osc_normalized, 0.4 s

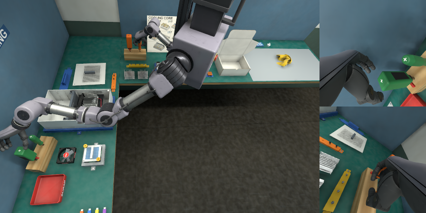R 500 -290 166, 1 -1 -100, 94 34 0, 8, tips 15 30 108, 22 62 110, 5 44 74, -11 40 66, -27 37 60. L 555 730 257, -23 51 -83, -92 -40 0, 60, tips 15 -9 124, 24 -84 126, 5 -84 125, -14 -85 122, -36 -85 110. Base. Camera -100 702 1067, 18 -51 -84, -89 -45 8

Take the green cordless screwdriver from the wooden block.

[0.000, 0.000, 0.000, 0.000, 0.000, 0.000, 0.82, 0.000, 0.000, 0.000, 0.000, 0.000, 0.000, 0.000, 0.000, 0.000, 0.000, 0.000, 0.000, 0.000, 0.000, 0.000, 0.004, -0.002, -0.377, 0.011, -0.008, 0.001, -0.24, 0.000, 0.000, 0.000, 0.000, 0.000, 0.000, 0.000, 0.000, 0.000, 0.000, 0.000, 0.000, 0.000, 0.000, 0.000, 0.000, 0.000, 0.000]
